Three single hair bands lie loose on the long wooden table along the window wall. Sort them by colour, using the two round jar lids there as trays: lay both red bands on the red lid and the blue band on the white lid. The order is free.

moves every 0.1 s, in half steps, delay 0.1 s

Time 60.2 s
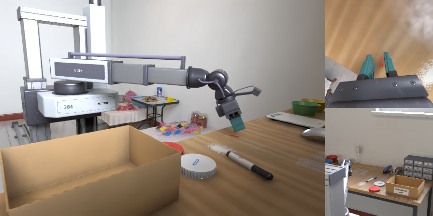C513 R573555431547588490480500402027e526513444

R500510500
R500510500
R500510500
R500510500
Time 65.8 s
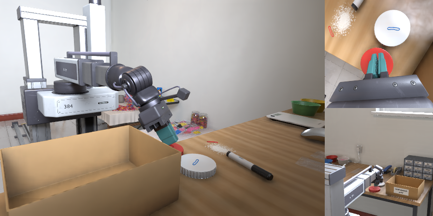C513 R509553385552584486475500403004e467512411

R521494516500498496523
R545490534499494490500
R570490552499492490500
R584494564499492493500
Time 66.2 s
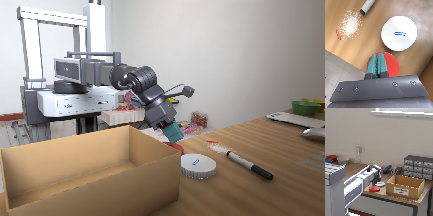C513 R515551390556582487477500403005e470511413

R594496569499492497500
R596500570498490499500
R596502570501490503500
R593508568502492505500
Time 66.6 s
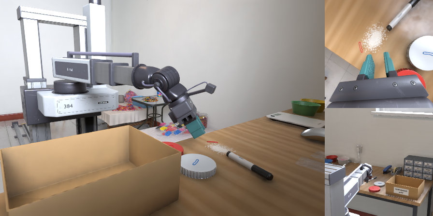C513 R536551405557582490484500401027e488511425

R578516558503494515500
R559520541504496522500
R535514524503496520500
R517508511
